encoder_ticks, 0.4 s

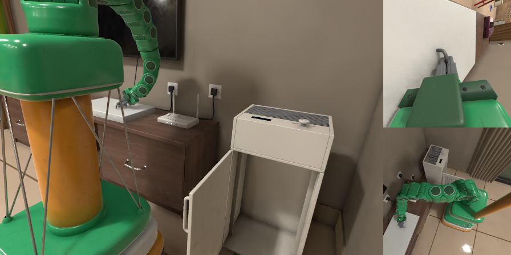R joints -34 31 13 16 72 20 121, 603 419 510, -17 79 -58, -2 59 81, 7. Camera -348 -628 855, 82 46 -34, 50 -86 4
1661,2404,2200,2231,2862,2278,3429,7

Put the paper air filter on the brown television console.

1660,2404,2200,2231,2862,2278,3429,22
